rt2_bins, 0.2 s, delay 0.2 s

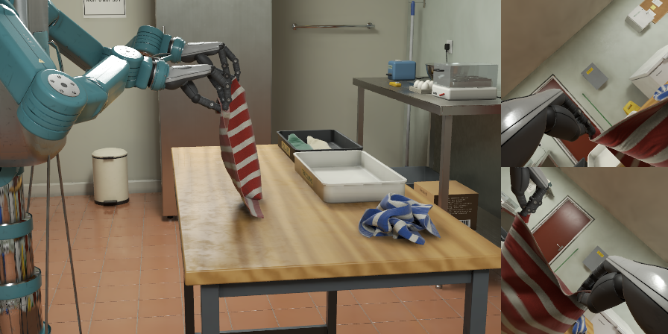R 494 -128 244, 60 8 -79, 79 10 61, 0, tips 13 45 122, 17 54 125, 4 54 124. L 543 110 282, 62 -8 -78, -78 9 -62, 0, tips 9 -51 121, 20 -38 121, 4 -56 128. Base. Camera 364 -1643 437, 12 97 -21, 99 -13 -1

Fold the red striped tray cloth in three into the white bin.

0 134 127 142 128 128 131 254 128 128 128 128 128 128 128 128 128 125 134 135 128 128 128 255 128 128 128 128 128 128 128 128 128 128 128 128
